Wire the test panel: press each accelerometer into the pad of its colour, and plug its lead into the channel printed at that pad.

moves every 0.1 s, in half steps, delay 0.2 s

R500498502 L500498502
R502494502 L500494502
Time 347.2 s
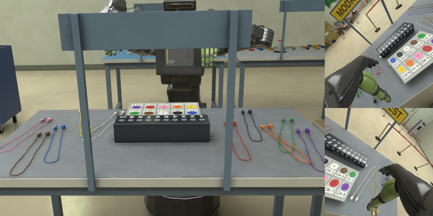C519 R452560627500600499484499401096t515488623i521606624m504606625r487607622l472604602e415543709 L553578633500600501517499599096t515512623i521394624m504394625r487393622l472396602e628555669

R502482502e500484498 L500482502e500484500
R502464502e500466500 L502464502e500466500
R500450502e502454500 L502450502e500456500
R500446504e504456498 L502448502e498456500
R502450504e502460496 L500452502e498458498
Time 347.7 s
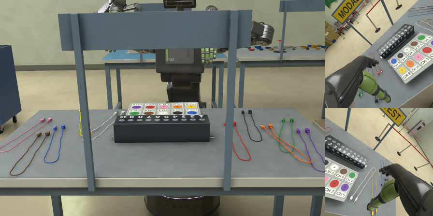C519 R452555627500600499484499401096t515488623i521606624m504606625r487607622l472604602e415539708 L553573633500600501517499599096t515512623i521394624m504394625r487393622l472396602e628551669

R502456502e500460498 L500456504e498460498
R500458502e500458500 L500458502e500460500
R500458502e500460500 L502460502e500460500
R500458502e500460498 L502458502e500460500
R502462502e500460500 L502460504e500462500
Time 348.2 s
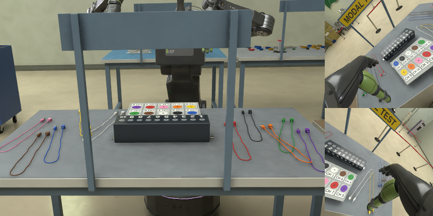C519 R451542627500600499484499401096t515488623i521606624m504606625r487607622l472604602e416527708 L552560633500600501517499599096t515512623i521394624m504394625r487393622l472396602e628539669

R502472504e496466500 L500470502e502468500
R500486504e496484500 Le502482500
R500496502
L502500504
hold
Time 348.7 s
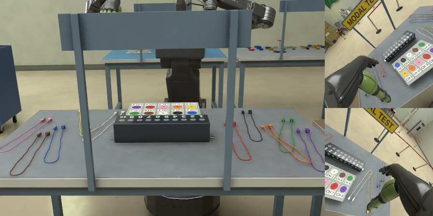C519 R451536627500600499483499401096t515488623i521606624m504606625r487607622l472604602e415518709 L552554633501600501517499599096t515512623i521394624m504394625r487393622l472396602e628530669

hold
B500499501
B503495508
B507488520
B513479535
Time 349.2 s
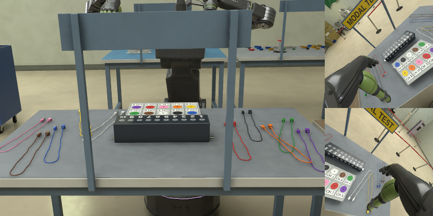C519 R452536627500600499484499401096t515488623i521606624m504606625r487607622l472604602e415518709 L553554634500600501516499599096t515512623i521394624m504394625r487393622l472396602e628530669

B518470548
B523463559
B526459566
B528457571
B529456574
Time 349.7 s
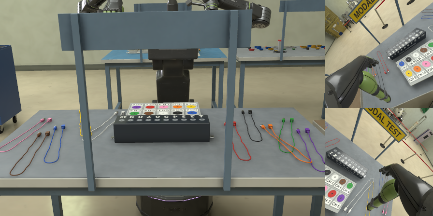C519 R458536608500600499500499400096t515488623i521606624m504606625r487607622l472604602e409518687 L556554632500600501500499600096t515512623i521394624m504394625r487393622l472396602e625530678

B528457572
B527460568
B524464560
B519469550
B514477538
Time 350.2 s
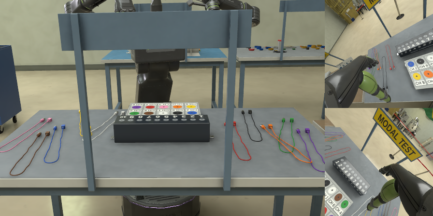C519 R472536583500600500525500403096t515488623i521606624m504606625r487607622l472604602e406518643 L562554630500600501476499597096t515512623i521394624m504394625r487393622l472396602e617530693

B509485524
B503494510
hold
hold
hold
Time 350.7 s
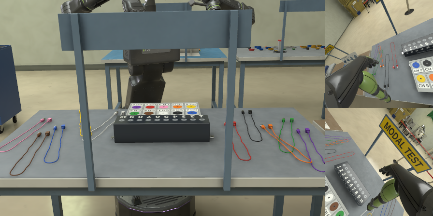C519 R481536571500600500536500407096t515488623i521606624m504606625r487607622l472604602e409518624 L565554629500600501464499593096t515512623i521394624m504394625r487393622l472396602e612530700

hold
hold
hold
hold
hold
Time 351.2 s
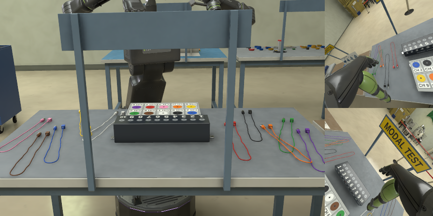C519 R482536572500600500536500407096t515488623i521606624m504606625r487607622l472604602e409518624 L565554629500600501464499593096t515512623i521394624m504394625r487393622l472396602e612530699

hold
hold
Ri499500500m500493500r500499500
Ri497500500m500467494r500480501l501492504
Ri495500500m501444473r501448487l503463506
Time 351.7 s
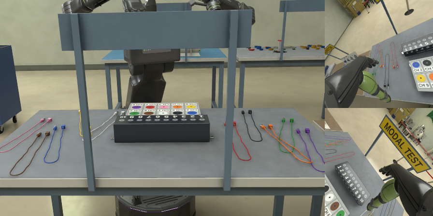C519 R482536572500600500536499407096t515488623i521606624m504606625r487607622l472604602e409518624 L565553630500600501464499593096t515512623i521394624m504394625r487393622l472396602e612530699

Ri495500500m502449457r502437457l507439486
Rm501472460r502457447l506446460
Rm501491478r502485460l505472455
Rr501499486l501496473
Rm500499494r500500498l500500491
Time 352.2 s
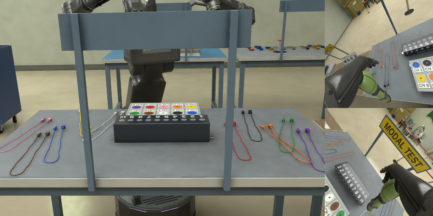C519 R482536572500600500536500407072t515488623i515605624m506545582r489540576l479539580e409518624 L565553630500600501464499593096t515512623i521394624m504394625r487393622l472396602e612530699

Rr500500498
R500500502r500501497l500500498
R500500502502502498500r500500498
R500504504504506496500r500500498l500500498
R502506504505508492500r500500499l500500498
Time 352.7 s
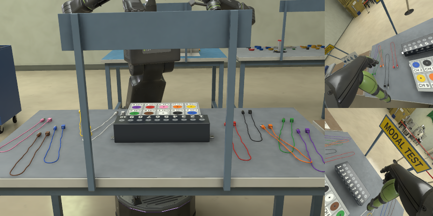C519 R482536572501600500536500407072t515488623i515605624m506543574r490540567l479539562e409518624 L565553630500600501464499593096t515512623i521394624m504394625r487393622l472396602e612530699

R502510504507510490500
R502514504511514487500
R504518504513518485500
R504520504515520483500
R506520504517522481500
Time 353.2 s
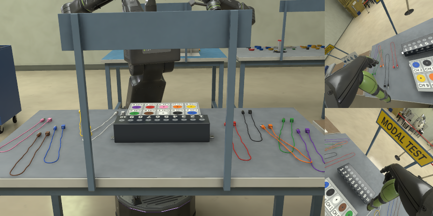C519 R483539573510599507527504404072t515488623i515605624m506543574r490540566l478539560e408520624 L565553630500600501464499593096t515512623i521394624m504394625r487393622l472396602e612530699

R506522504520526479500
R504526506522530478500
R502528506524534478500
R502530504526538476500
R504532504528540476500e494530494
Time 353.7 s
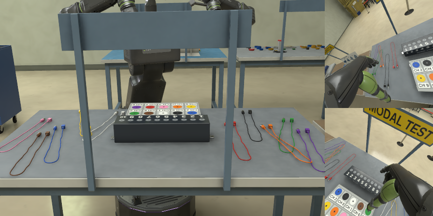C519 R485546574532593520505519402072t515488623i515605624m506543574r490540566l478539560e406524623 L565553630500600501464499593096t515512623i521394624m504394625r487393622l472396602e612530699

R502532504530542476500e490536495
R500534504534546474500
R498536504536550475500
R496536504538552477500
R494538504540554479500
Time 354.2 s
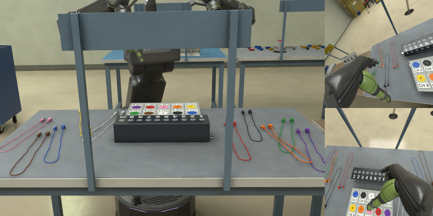C519 R487555575561575525475549416072t515488623i515605624m506543574r490540566l478539560e403532622 L565553630500600501464499593096t515512623i521394624m504394625r487393622l472396602e612530699

R492540505544558479500e486536503
R488544505546560479500e486540503
R486544505546562481500
R481544507547564484500
R479546508551566486500e483530509
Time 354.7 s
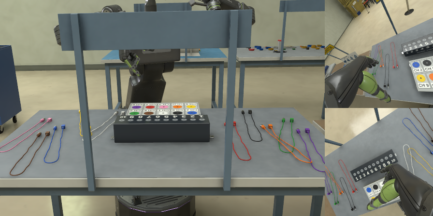C519 R485565575585552511455581463072t515488623i515605624m506543574r490540566l478539560e398541623 L565554630500600501464499593096t515512623i521394624m504394625r487393622l472396602e612530699

R477548510551566490500e483534509
R473550512553568492500e485532511
R473548516555568492500
R470550520554568496500
R468550524556568498500e483524515
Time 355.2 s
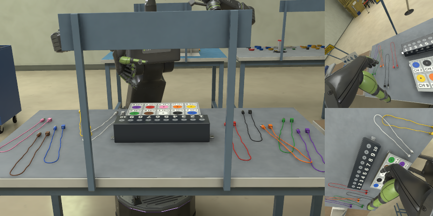C519 R479579575587544478464587532072t515488623i515605624m506543574r490540566l478539560e393548627 L565553630500600501464499593096t515512623i521394624m504394625r487393622l472396602e612530699

R468548528558568500500e483524515
R468546532558566502500e483522517
R467542534558566504500e483520517
R469540538558566506500e483518519
R469540540558564508500e483516519
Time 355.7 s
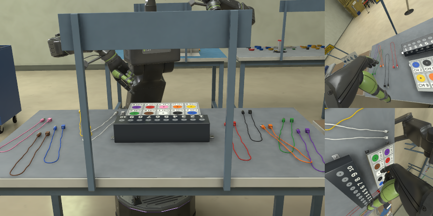C519 R471592580568560457499559581072t515488623i515605624m506543574r490540566l478539560e387554631 L565554630500600501464499593096t515512623i521394624m504394625r487393622l472396602e612530699

R471532542556562508500e483510519
R473530544557560510500e482514521
R474526546557558512500e485512519
R476522546555556514500e485508519
R481518545553552514500e487508517
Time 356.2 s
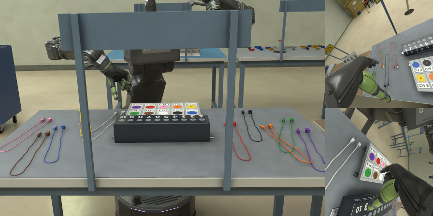C519 R460604592535588468553509584072t515488623i515605624m506543574r490540566l478539560e382558637 L565553630500600501464499593096t515512623i521394624m504394625r487393622l472396602e612530699

R483512543551550514500
R485510541551548514500
R485508539549546514500
R487506537547542514500e489504515
R489502533543540513500e491506513
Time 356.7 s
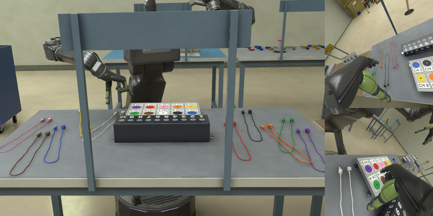C519 R454609605516599503587485548072t515488623i515605624m506543574r490540566l478539560e378559642 L565553630500600501464499593096t515512623i521394624m504394625r487393622l472396602e612530699

R492500531541536515500e491504513
R494498528539534515500e493500510
R494498526535532513500e491496511
R496498524533528511500e493500510
R496496520529524510500e493500510
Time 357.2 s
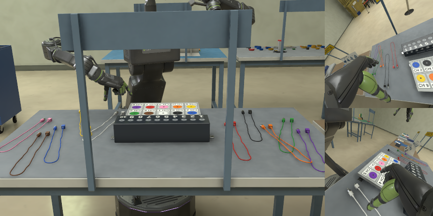C519 R452610614511592537599486508072t515488623i515605624m506543574r490540566l478539560e375559646 L565553630500600501464499593096t515512623i521394624m504394625r487393622l472396602e612530699

R497494516525522510500e493498510
R497496516523520508500
R499496514519516507500
R499496510516512507500
R499496508512510505500
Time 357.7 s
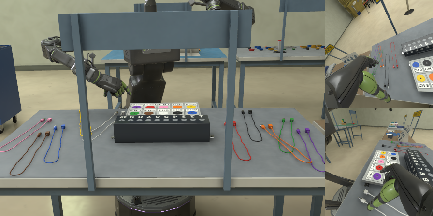C519 R450609619514581557599495484072t515488623i515605624m506543574r490540566l478539560e373558649 L565553630500600501464499593096t515512623i521394624m504394625r487393622l472396602e612530699

R500498506508508503500
R502498506504504502500
hold
R502496502500500500500
hold
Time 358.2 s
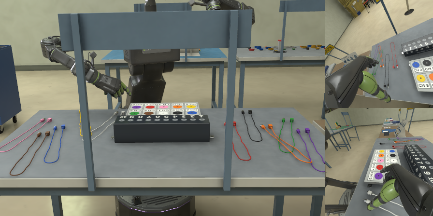C519 R450609621515577562597500476072t515488623i515605624m506543574r490540566l478539560e372558650 L565553630500600501464499593096t515512623i521394624m504394625r487393622l472396602e612530699

R500498502
hold
R500500502t500509502i500485502 L508498507
R502506502t500512502i500483502 L525498518
R502512504t500512501i500485501 L542500529
R502514504t500510500i500489500 L553498536
R502518504t500509500i500489500 L557498540
R502522502t500510500i500489500 L557498540
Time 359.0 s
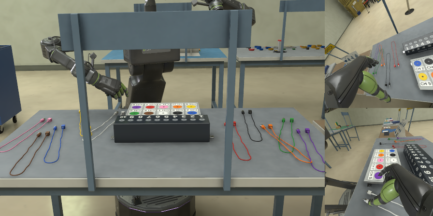C519 R450610620515577562597500476052t515499625i515589626m506543574r490540566l478539560e372558649 L569554632500600501464499593096t515512623i521394624m504394625r487393622l472396602e614532704

R500526502500500500500t500510500i500489500 L555498538
R500530502t500509500i500488500 L555498536
R500532502t500509500i500489500 L555500536
R500530502t500509500i500494500 L557500538
R500526502t500510500i500496500 L557498538
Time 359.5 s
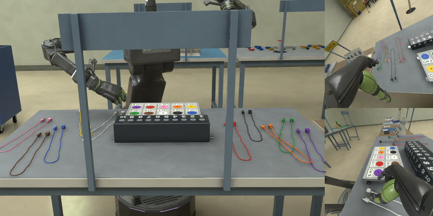C519 R450617621515577563597500476030t515513625i515573626m506543574r490540566l478539560e373561649 L585553642500600501464499593096t515512623i521394624m504394625r487393622l472396602e619536720

R502522502t500503499i500495499 L557498538
R500520502t501519495i503479493m500500499r500500498l501501498 L555498538
R500516502t500504499i500498499m500500501r500500501l501500500 L555498538
R500512502t501519495i502486495m500500499r500500499l500500499 L553498538
R500510502t499496502i498512503m500500501r500500501l500500501 L555498538
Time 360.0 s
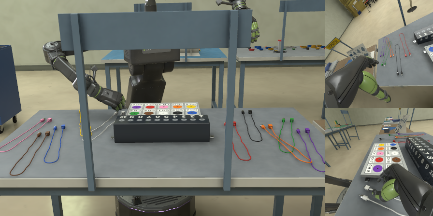C519 R451625621515577563597500477011t515526624i516560624m506543574r490540566l479539560e375564648 L600554652500600501464499593096t515512623i521394624m504394625r487393622l472396602e620541736

R500506502 L548498532
L525498518
hold
hold
hold
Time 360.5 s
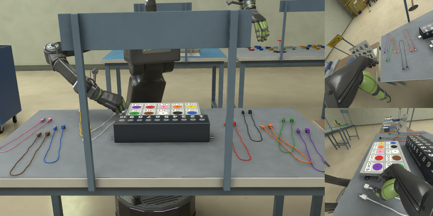C519 R451627621515577562597500477009t515530624i516564625m506543574r490540566l479539560e375565647 L613554660499600501464499593096t515512623i521394624m504394625r487393622l472396602e619543747

hold
hold
R498496504 L498496504
hold
hold
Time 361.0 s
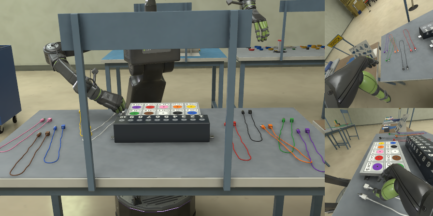C519 R451627621515577562597500477011t515528624i515565625m506543575r490540566l479539560e375565647 L613554660500600501464499593096t515512623i521394624m504394625r487393622l472396602e619543746

hold
R499502508500506500500
R501506518500514500500
R500510528500524500500
R499514534500530500500
R501516536500532500500
